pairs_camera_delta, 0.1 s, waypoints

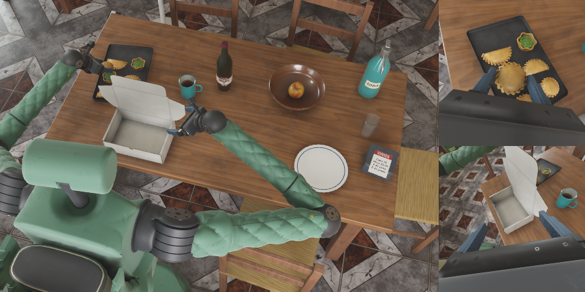R -154 -98 1785, -66 -8 75, 55 -72 41, 110. L -530 -373 2174, 44 -3 90, 72 60 -34, 66. Base. Camera 1809, 0 -50 -87

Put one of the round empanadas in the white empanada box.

R: position x=+0 y=+0 z=+0 | L: position x=-35 y=+93 z=-77 rotation rx=-0.4 ry=+1.6 rz=+2.9 grip=-2 | base forward=+0 left=+0 turn_left=+0.0
